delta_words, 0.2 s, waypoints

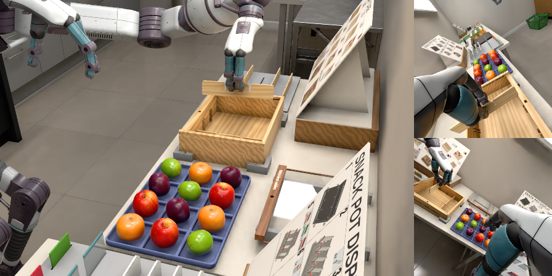R -306 358 933, 0 100 0, 95 0 -31, 119, tips 21 -14 152, 30 130 154, 6 130 155. L 72 502 1146, -1 100 -5, 22 5 97, 0, tips 21 -50 153, 33 -68 154, 9 -67 154. Base. Camera 1459, -1 50 86, 100 1 0

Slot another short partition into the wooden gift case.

R right 0 tipaway 0 L left 5 down 16 near 16 cw 5t503475489i498512495m499513494 B500500500
